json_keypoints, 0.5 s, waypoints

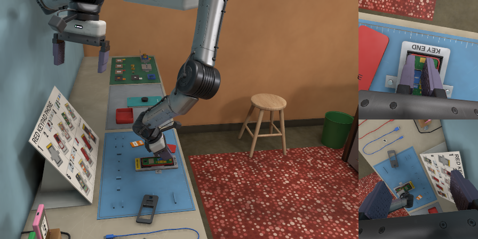R 527 168 517, 19 -3 -98, 52 -84 13, 94. L 156 131 37, -41 26 -87, 68 72 -11, 15. Base. Camera 981 804 771, -71 -53 -48, -61 80 2
{"right": {"points": [503.6, 171.5, 634.3, 497.1, 215.7, 509.2, 556.9, 119.8, 524.2]}, "left": {"points": [205.1, 99.6, 141.7, 167.6, 143.5, 35.1, 143.9, 118.6, 38.8]}, "base": [0.0, 0.0, 0.000]}

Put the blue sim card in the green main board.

{"right": {"points": [503.6, 171.5, 634.4, 497.1, 215.7, 509.2, 556.9, 119.8, 524.2]}, "left": {"points": [206.6, 99.1, 141.5, 174.2, 148.4, 34.1, 140.3, 112.7, 39.3]}, "base": [-0.1, 0.0, 0.000]}
